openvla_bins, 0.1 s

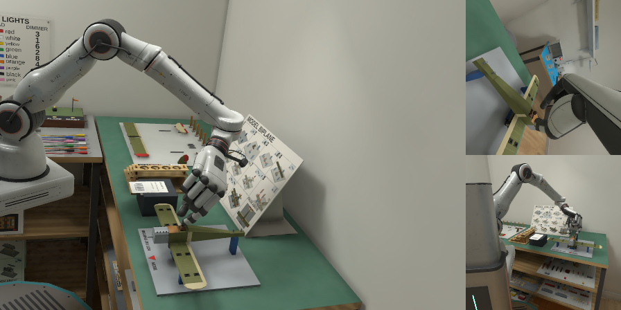R -127 162 1289, -65 76 5, 30 31 -90, 13, tips 21 42 176, 22 91 178, 9 62 100, -14 58 90, -30 56 81. Base. Camera 793, 16 -91 -38

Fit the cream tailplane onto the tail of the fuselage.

128 128 128 128 128 128 26 128 128 128 128 128 128 128 128 128 128 128 130 128 128 130 128 128 128
